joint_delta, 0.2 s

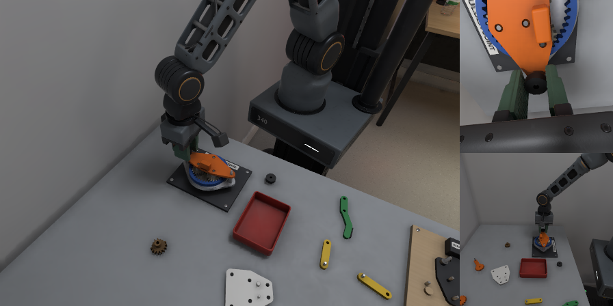R joints 11 23 114 0 43 -116, 465 -75 79, 0 0 -100, 97 26 0, 25. Torso joints 450. Base. Camera 758 279 566, -54 -41 -74, -65 76 5

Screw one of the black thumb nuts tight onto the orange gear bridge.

R499500498496505794490 B500500500
